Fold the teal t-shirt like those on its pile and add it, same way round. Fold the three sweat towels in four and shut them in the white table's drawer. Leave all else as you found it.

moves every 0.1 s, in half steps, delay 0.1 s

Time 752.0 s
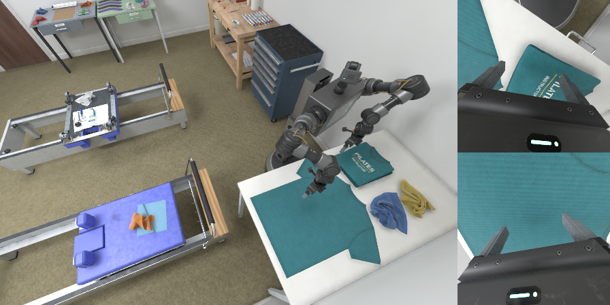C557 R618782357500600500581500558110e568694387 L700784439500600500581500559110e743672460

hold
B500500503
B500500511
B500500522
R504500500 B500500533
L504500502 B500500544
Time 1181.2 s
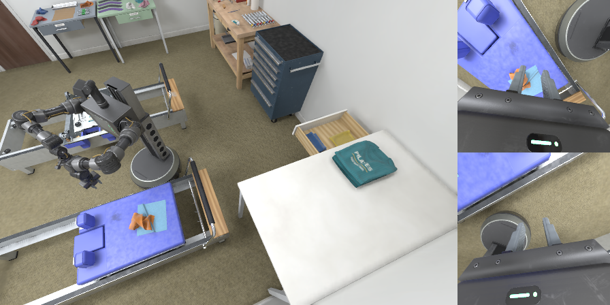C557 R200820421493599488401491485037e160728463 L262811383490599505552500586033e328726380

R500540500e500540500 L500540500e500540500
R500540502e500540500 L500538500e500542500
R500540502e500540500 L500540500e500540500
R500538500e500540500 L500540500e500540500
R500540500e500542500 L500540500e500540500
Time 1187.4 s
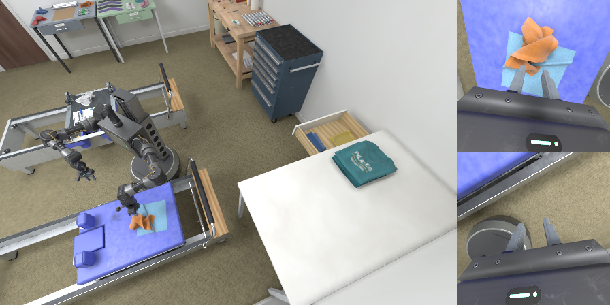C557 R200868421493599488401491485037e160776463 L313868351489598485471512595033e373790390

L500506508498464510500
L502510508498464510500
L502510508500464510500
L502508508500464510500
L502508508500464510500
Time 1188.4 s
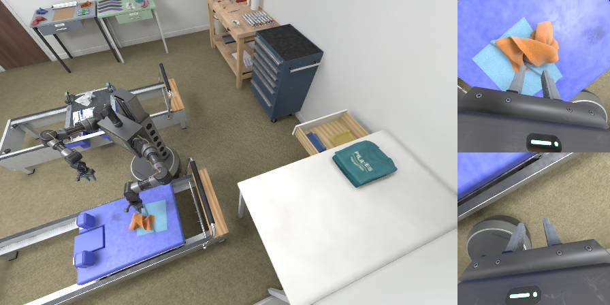C557 R200868421493599488401491485037e160776463 L314873355485595474417502556033e380796394

L502508510500468518500
L500510510500468520500
L500510510500468520500
L500510510500468520500
L500510510498468520500
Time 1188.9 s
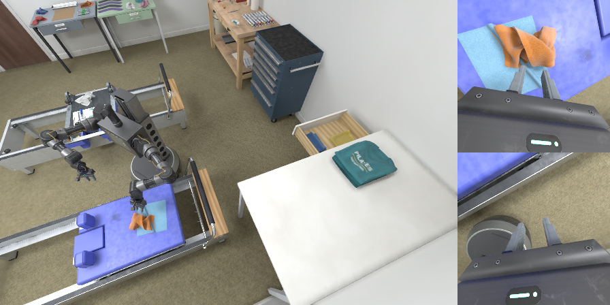C557 R200868421493599488401491485037e160776463 L315875357478592468405487528033e387801398

L500510510498468522500
L502510510500470522500
L502510510500470520500
L502512510500468520500
L502512510498468520500
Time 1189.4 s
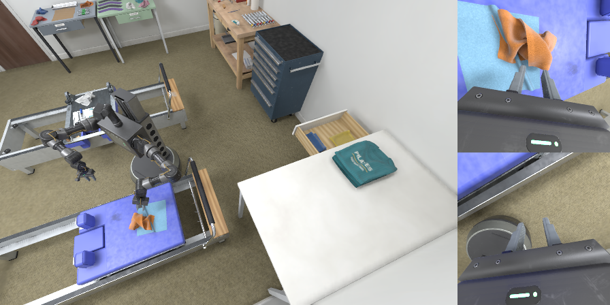C557 R200868421493599488401491485037e160776463 L315878360471587460405469501033e393806403

L502514510498468522500
L502514510500468522500
L500514510500468522500
L502514510500468520500
L502516508498468520500
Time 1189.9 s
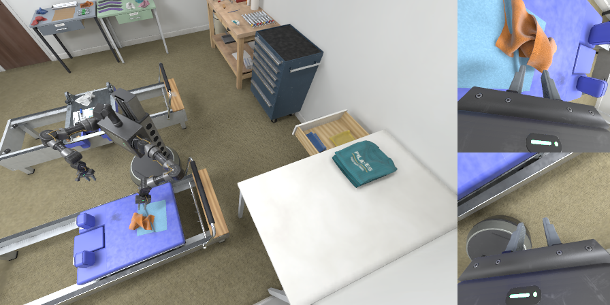C557 R200868421493599488401491485037e160776463 L315882362468581450416452475033e397810408

L500518508498470522500
L498520508498474524500
L498520508498476528500
L500524508498476530500
L500526506498476530500
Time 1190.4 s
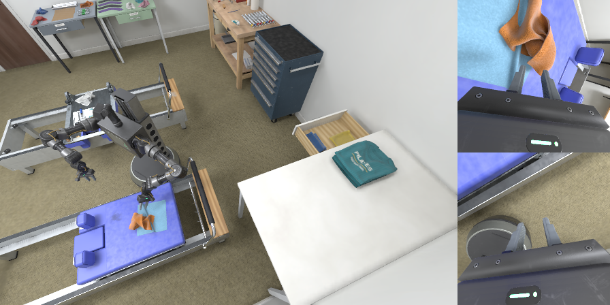C557 R200868421493599488401491485037e160776463 L315886364466573441437436456033e400814412

L498528506498476530500
L498528506498478528500
L500524504498482524500
L502516502498486518500e488514488
L502508500498492510500e494512494
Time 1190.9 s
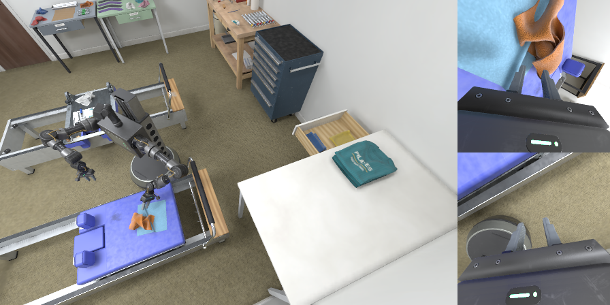C557 R200868421493599488401491485037e160776463 L315894366462564433465423447033e400817412

Le498506500
hold
hold
L498500500500500500503
L496502498
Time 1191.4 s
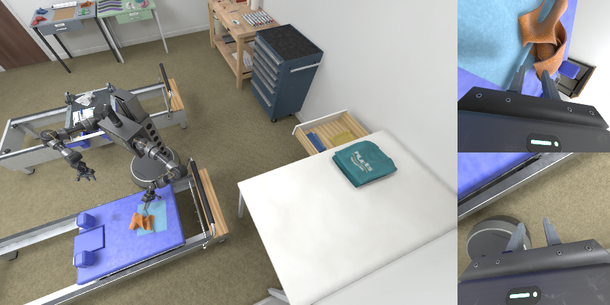C557 R200868421493599488401491485037e160777463 L315895366462561431470421446033e399818412

L494504494498500502500
L494506492498500502504
L494506492e494508496
L494504492498500500500e494510496
L494506492498500500500e494510496
